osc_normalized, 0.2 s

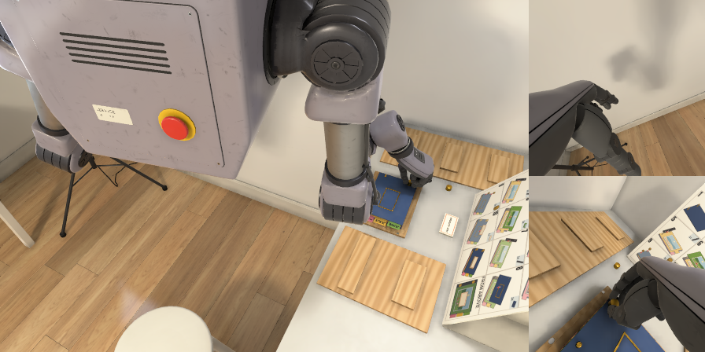R 422 -407 781, 3 5 -100, 11 -99 -4, 7, tips 15 36 123, 21 59 124, 5 58 124, -12 41 57, -27 39 53. L 486 386 893, 0 0 -100, -100 0 0, 96, tips 15 12 123, 26 -105 124, 5 -106 125, -16 -106 122, -40 -102 103. Base. Camera -405 -270 1619, 65 23 -73, 28 -96 -5

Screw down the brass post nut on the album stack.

[-0.001, -0.003, -0.001, 0.017, 0.042, -0.353, 1.00, 0.003, 0.028, -0.028, -0.003, -0.018, -0.012, 0.000, -0.016, -0.013, 0.000, 0.000, 0.000, -0.001, 0.005, -0.008, 0.000, 0.000, 0.000, 0.000, 0.000, 0.000, -1.00, 0.000, 0.000, 0.000, 0.000, 0.000, 0.000, 0.000, 0.000, 0.000, 0.000, 0.000, 0.000, 0.000, 0.000, 0.000, 0.000, 0.000, 0.000]
